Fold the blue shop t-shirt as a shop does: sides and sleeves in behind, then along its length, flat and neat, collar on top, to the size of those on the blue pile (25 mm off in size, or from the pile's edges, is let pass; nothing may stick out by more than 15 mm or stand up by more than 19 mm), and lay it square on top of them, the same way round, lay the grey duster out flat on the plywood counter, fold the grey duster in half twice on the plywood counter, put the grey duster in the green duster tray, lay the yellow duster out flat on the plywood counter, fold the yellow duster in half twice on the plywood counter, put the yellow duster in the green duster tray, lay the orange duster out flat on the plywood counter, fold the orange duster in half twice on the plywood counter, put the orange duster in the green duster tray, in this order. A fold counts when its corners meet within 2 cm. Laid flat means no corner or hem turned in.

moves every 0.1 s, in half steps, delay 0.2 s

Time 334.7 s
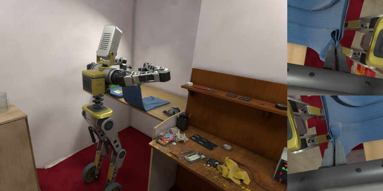C519 R493607615464592512568517571004e539560540 L461607646514592464431483429004e395573705

R500500500 B535500500
B518500500
hold
hold
hold
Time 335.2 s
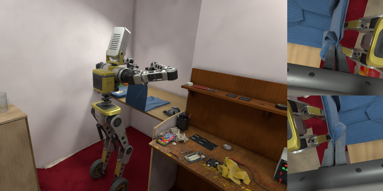C519 R507607629463592512568518571004e554560556 L474607660513592464432482429004e410573721

hold
hold
hold
hold
hold
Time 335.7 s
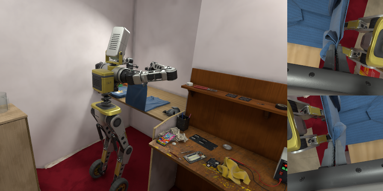C519 R506607629464592512568518571004e553560555 L473607659513592464431482429004e409573720

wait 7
R503498503 L503498503
R516492516503500497500 L517492517503500497500
R532486530506500494500 L532486530506500494500
R540486537507500492500 L539486539509500493500
R541488540510500491500 L541488540509500493500
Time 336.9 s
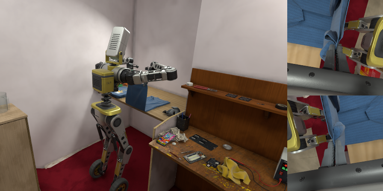C519 R507606630464593513569516571004e553560556 L475606661514593465431484429004e410573720

R541492540510500491500 L541492540510500491500
R541496540510500491500 L541494540510500491500
R540498542510500491500e500494517 L542498543509500493500
R542498543510500491500e500494517 L542500543509500493500
R544502543509500493500e500494519 L544504543509500493500
